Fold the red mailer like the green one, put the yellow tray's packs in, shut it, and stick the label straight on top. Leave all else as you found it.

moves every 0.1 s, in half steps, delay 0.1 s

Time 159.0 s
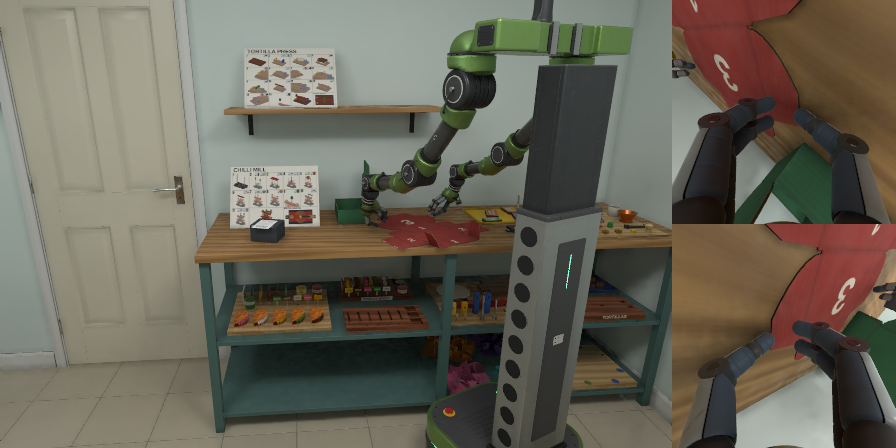C517 R624658804433574491441440446020t500481645i512517646m488518646e678572724 L552657765544574551423560480020t500519646i512482646m488482646e577579665

R485502486 L518504504
R485502486t500498501 L517502505
Rt500497502 Lt500503500
R490500491t500497502 L510502503
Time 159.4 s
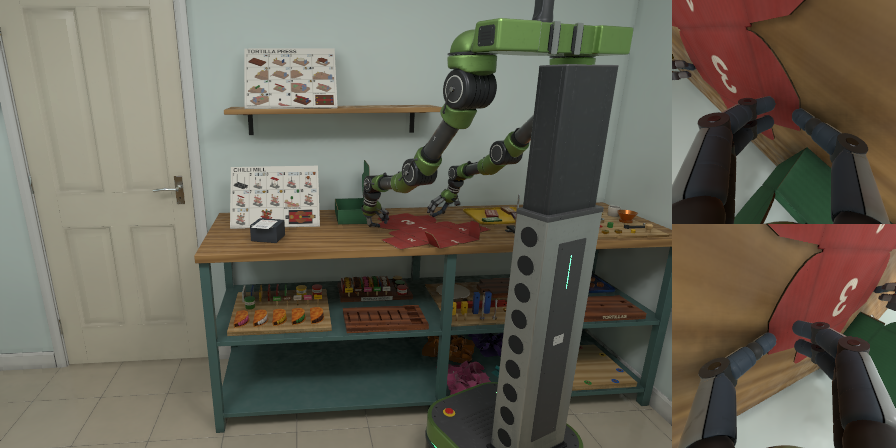C517 R622658803433574492441440445018t500482644i512517646m488518646e677571725 L554658765544574551422560480019t500518645i512482646m488482646e577579666

R490492491 L510494503t500502501
R490480491 L510482503
R487466488 L512466504
R485454486 L517454505
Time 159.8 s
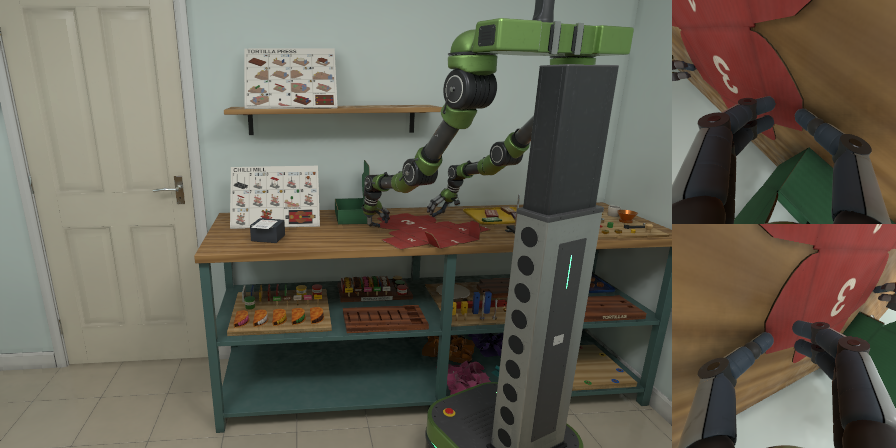C517 R622657803434574492441441445022t500478646i512517646m488518646e677572723 L554657766543574551422559479022t500521646i512482646m488482646e578579666

R476444481t500504499 L526442508502500499500t500496499
R467440473t500507499 L538438512t500493499
R450444467t500510498 L553442524t500489498
R435454459t500514497 L567454534t500486497
